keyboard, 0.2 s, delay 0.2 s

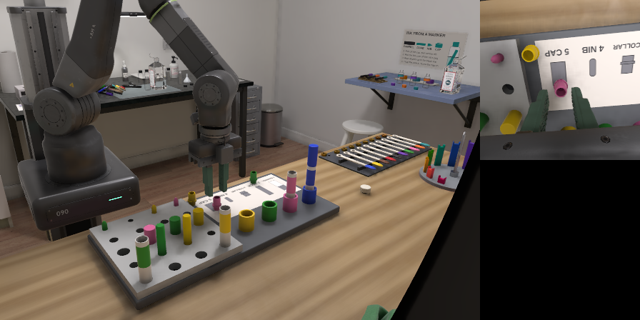R -50 390 766, 0 100 0, 79 0 62, 28. Camera 464, 0 39 92, 100 -1 0

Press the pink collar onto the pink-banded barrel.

> d1 f14
